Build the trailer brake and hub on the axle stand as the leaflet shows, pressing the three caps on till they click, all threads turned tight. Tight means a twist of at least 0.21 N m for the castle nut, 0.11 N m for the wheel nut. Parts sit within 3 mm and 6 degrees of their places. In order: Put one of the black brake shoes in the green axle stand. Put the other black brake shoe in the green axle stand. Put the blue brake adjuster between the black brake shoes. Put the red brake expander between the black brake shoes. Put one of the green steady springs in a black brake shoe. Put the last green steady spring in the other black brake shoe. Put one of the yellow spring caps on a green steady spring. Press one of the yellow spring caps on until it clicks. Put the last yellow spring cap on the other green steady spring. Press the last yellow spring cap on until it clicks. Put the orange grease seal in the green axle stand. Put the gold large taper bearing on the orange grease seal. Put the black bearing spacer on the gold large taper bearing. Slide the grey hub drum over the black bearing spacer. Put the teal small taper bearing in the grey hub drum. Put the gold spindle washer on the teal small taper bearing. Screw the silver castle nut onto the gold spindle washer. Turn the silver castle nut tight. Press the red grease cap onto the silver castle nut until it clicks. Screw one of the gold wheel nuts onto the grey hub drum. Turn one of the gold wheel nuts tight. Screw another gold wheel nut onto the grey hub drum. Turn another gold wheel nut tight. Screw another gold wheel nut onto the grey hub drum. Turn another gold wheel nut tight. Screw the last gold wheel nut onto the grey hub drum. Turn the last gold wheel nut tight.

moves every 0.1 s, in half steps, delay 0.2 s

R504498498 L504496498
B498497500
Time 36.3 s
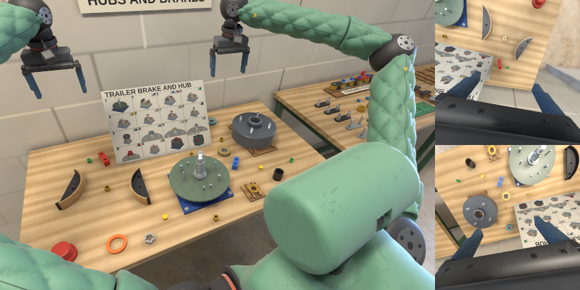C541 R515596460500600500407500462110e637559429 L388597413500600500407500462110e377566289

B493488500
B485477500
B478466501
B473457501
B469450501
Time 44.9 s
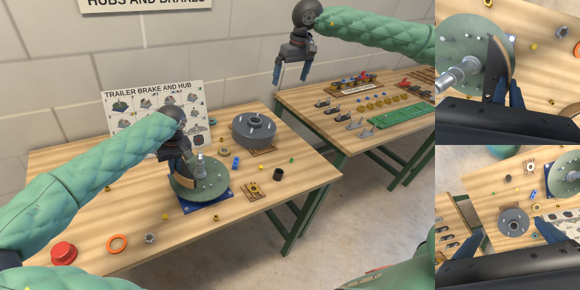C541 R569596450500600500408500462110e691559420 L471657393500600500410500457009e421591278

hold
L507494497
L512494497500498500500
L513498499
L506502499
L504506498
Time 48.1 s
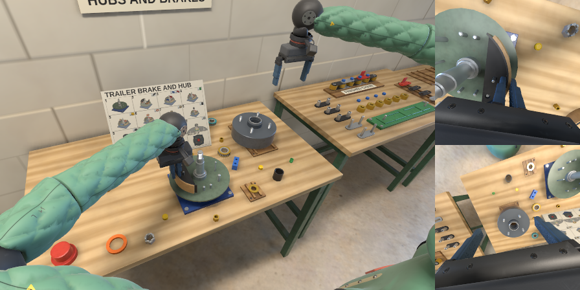C541 R569596450500600500408500462110e691559420 L472664394500600500410500457009e420595279

L502506499
L504506498
L504504498e502500514
L504500498e504494514
Le502500514
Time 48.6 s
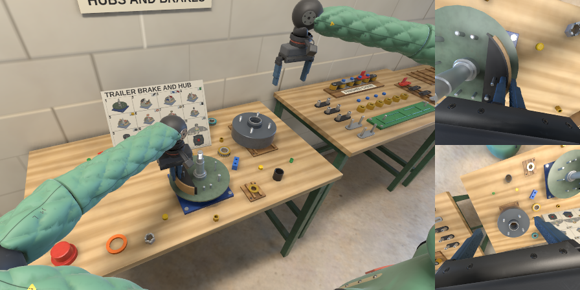C541 R569596450500600500408500462110e691559420 L472667394500600500410500457009e420595279

hold
L502498499
L501500497500500500510
L501500497500500500506
hold
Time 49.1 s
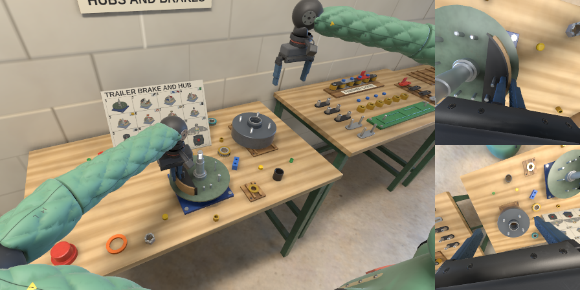C541 R569596450500600500408500462110e691559420 L472667394500600500410500457009e420595279

hold
hold
L504488498
L504476498
L502458499
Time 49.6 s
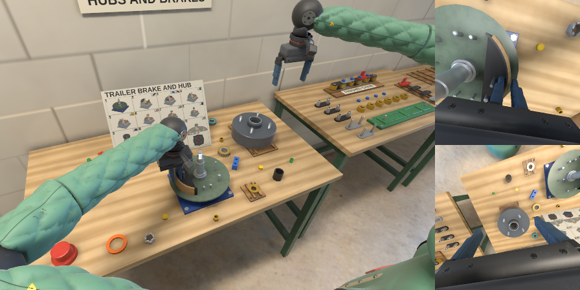C541 R569596450500600500408500462110e691559420 L472667394500600500410500457015e420595279

L500446500500500500511e508480508
L471446499500504500500
L433456496500508500500
L404476495500510500500
L391492495500512500500e492520477
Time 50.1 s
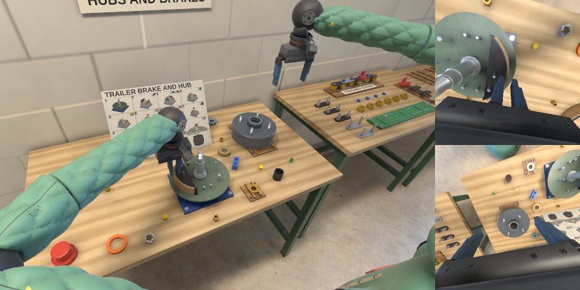C541 R570596450500600500408500462110e691559420 L468657394500600500409500459025e420594275

L389504495500514500500e495516483
L394506496501516502500
L396510497501516502500
L396512497501516502500
L395514495501516502500e496514502
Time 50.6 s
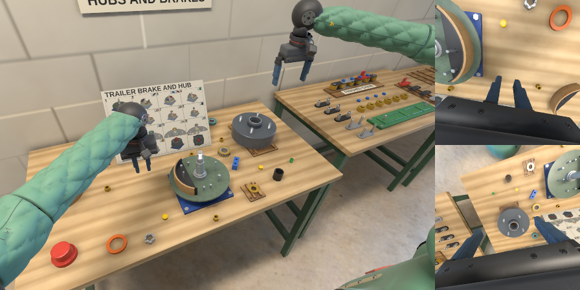C541 R569596450500600500407500462110e691559420 L436657393501600500404501472026e418600267

L395516495501516502500e499508507
L395516495501516502500e498510512
L398520496499514503500e497514519
L396522497501514502500e497514523
L400528495501514502500e498514525
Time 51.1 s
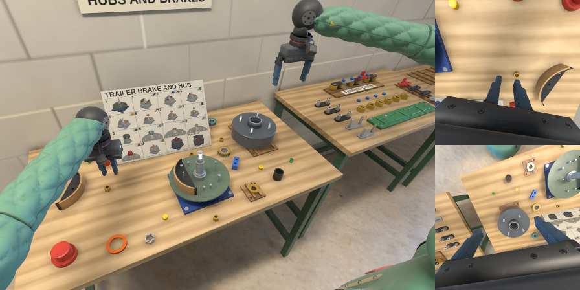C541 R569596450500600500408500462110e691559420 L410662392501600500401501485026e417604265

L408532494501512502500e498512531
L426532495501510502500
L452526499501506502500
L473522498500504500500
L493510499
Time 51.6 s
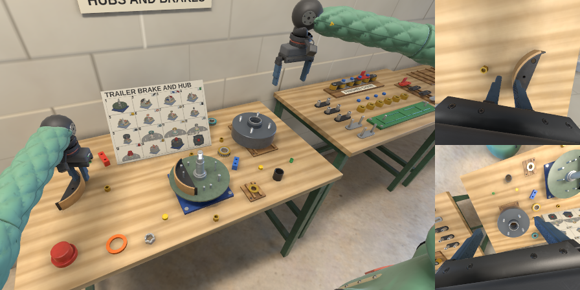C541 R569596450500600500408500462110e692559420 L386671391500600500400500496026e416607268

L499502498
L502498499
hold
hold
L504508500
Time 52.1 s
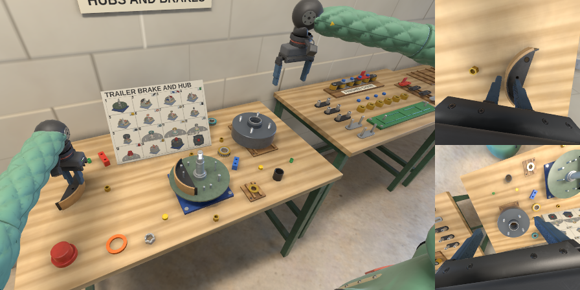C541 R569596450500600500408500462110e692559420 L384673391501600500400501498026e416608268

L503518501
L503526501
L503526501
L504520498
L504510498
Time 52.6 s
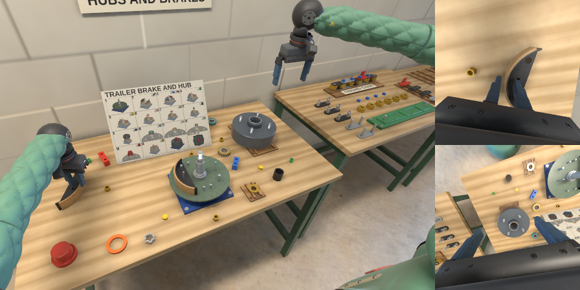C541 R569596450500600500408500462110e692559420 L384678392501600500400501497026e416610269

L504502498
L502498499e502492521
Le502492521
hold
hold
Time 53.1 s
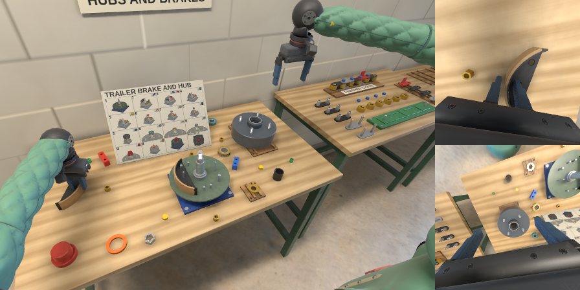C541 R569596450500600500408500462110e692559420 L384681392501600500400501497026e416609269

L504496498501500502474
hold
hold
hold
hold
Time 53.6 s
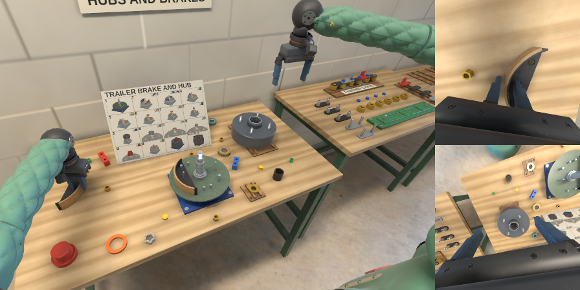C541 R569596450500600500408500462110e692559420 L384681392500600500400500497010e416609269

hold
L504484498
L509464501500498500500
L530442504
L560426509500496500500
L584422512498494501500e506472515
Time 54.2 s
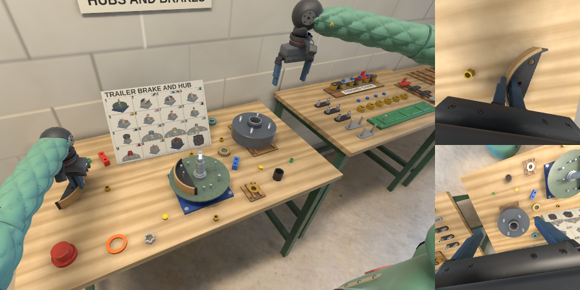C541 R569596450500600500408500462110e692559420 L385678392500600500400500497009e416608268

L596426515500492500500e506472519
L600434516500492500500e506476524
L603436517500492500500e507472527
L603440517500490500500e509468531
L605440516500490500500e510468533
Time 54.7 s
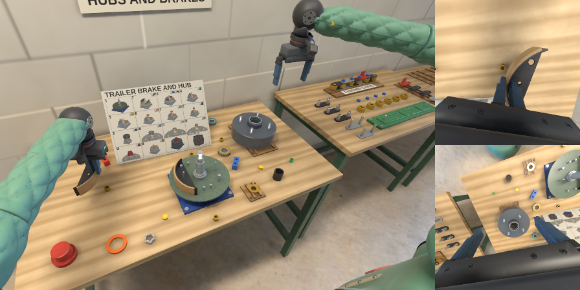C541 R569596450500600500408500462110e692559420 L407660395500600500400500491009e418601269

L605442516500490500500e510470539
L607442517500490500500e511468541
L607446517500490500500e513468545
L608448519500490500500e516464548
L610448518500490500500e519460550
